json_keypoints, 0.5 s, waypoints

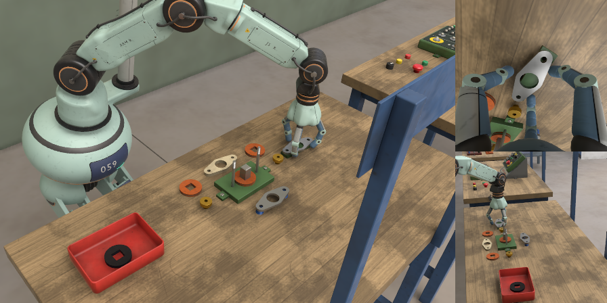R 511 312 19, 0 1 -100, 97 -23 0, 65, tips 0 -41 147, 35 20 146, -35 20 147. Base. Camera 971 -649 791, -47 63 -61, 78 62 5
{"arm": {"points": [510.8, 311.3, 139.3, 469.2, 321.9, 19.4, 552.4, 302.3, 19.2], "thumb": [0.0, -40.9, 146.5], "index": [35.3, 20.4, 146.3], "middle": [-35.2, 20.2, 146.6]}, "base": [0.0, 0.0, 0.000]}

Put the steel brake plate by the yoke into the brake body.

{"arm": {"points": [510.7, 311.1, 137.5, 473.8, 320.8, 17.6, 547.8, 303.4, 17.5], "thumb": [0.0, -35.9, 146.5], "index": [31.3, 18.4, 146.3], "middle": [-31.2, 18.3, 146.6]}, "base": [-0.1, 0.0, 0.000]}
